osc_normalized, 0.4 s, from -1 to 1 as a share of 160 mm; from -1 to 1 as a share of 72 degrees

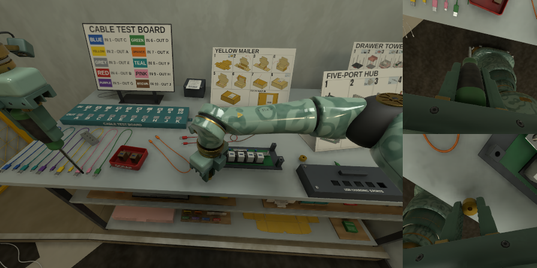R 445 -6 45, 0 0 -100, 76 -65 0, 21. L 383 322 264, 0 0 -100, -2 -100 0, 29. Base. Camera 176 4 466, 74 4 -68, 5 -100 0

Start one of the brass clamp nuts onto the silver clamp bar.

[0.161, -0.018, 0.219, -0.002, 0.003, 0.512, 1.00, 0.000, 0.000, 0.000, 0.000, 0.000, 0.000, 0.66, 0.000, 0.000, 0.000]
